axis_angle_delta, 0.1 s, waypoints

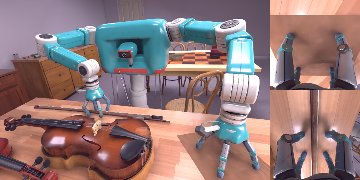R 420 -63 12, 0 1 -100, -73 68 0, 74, tips 0 -44 123, 43 0 123, 0 44 123, -43 0 123. L 561 452 11, 1 -1 -100, -28 -96 0, 126, tips 0 73 123, 73 0 123, 0 -74 123, -74 0 123. Camera 953 338 390, -85 -32 -41, -32 94 -9

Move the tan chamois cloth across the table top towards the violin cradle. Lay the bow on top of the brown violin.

right position: 0.1 0.0 -0.2; rotation: 0.05 0.30 -0.95 0.6; gripper: 7.3; thumb: 0.0 0.0 0.0; index: -0.1 0.0 0.0; middle: 0.0 -0.1 0.0; ring: 0.1 0.0 0.0
left position: 0.0 0.0 -0.4; rotation: 0.82 -0.56 0.10 0.2; thumb: 0.0 0.0 0.0; middle: 0.0 0.2 0.1; ring: 0.1 0.0 0.1
